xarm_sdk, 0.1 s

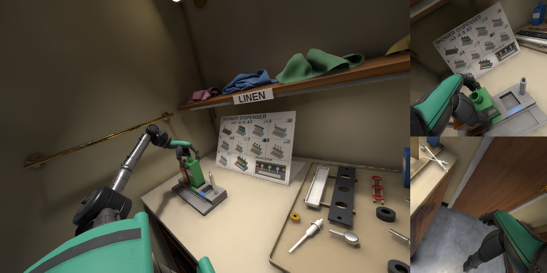R 446 -217 93, 0 0 -100, 100 1 0, 96, tips 15 -12 123, 21 106 124, 4 106 125, -13 107 122, -28 104 102. L 305 735 152, 6 -20 -98, -97 -22 -2, 45, tips 15 -17 124, 24 -76 125, 6 -76 125, -10 -42 56, -22 -42 50. Base. Head 67 9. Camera 176 86 439, 32 91 -27, 88 -39 -27
right.set_servo_cartesian([446.5, -216.9, 93.3, -180.0, 0.0, 90.5])
right.set_gripper_position(850)
right.move_thumb(15.0, -12.0, 123.1)
right.move_index(21.1, 105.6, 124.2)
right.move_middle(4.0, 106.3, 125.3)
right.move_ring(-12.5, 106.7, 121.6)
right.move_little(-28.1, 104.4, 102.2)
left.set_servo_cartesian([304.8, 734.9, 152.1, -179.1, -12.2, -77.4])
left.set_gripper_position(396)
left.move_thumb(15.1, -16.8, 124.2)
left.move_index(23.8, -76.5, 125.1)
left.move_middle(6.4, -76.4, 125.2)
left.move_ring(-10.0, -42.0, 56.1)
left.move_little(-21.8, -41.6, 50.5)
base.move(0.0, 0.0, 0.0)
head.move(67.0, 9.5)

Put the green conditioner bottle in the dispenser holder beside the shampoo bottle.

right.set_servo_cartesian([446.4, -216.9, 93.1, -180.0, 0.0, 90.5])
left.set_servo_cartesian([306.2, 735.5, 150.7, -179.5, -11.9, -77.3])
left.set_gripper_position(267)
left.move_thumb(16.9, -37.7, 120.2)
left.move_index(22.8, -66.4, 123.3)
left.move_middle(6.1, -66.7, 122.6)
left.move_ring(-10.5, -41.5, 56.7)
left.move_little(-21.4, -41.6, 50.3)
base.move(0.0, -0.1, 0.0)
head.move(66.9, 9.5)
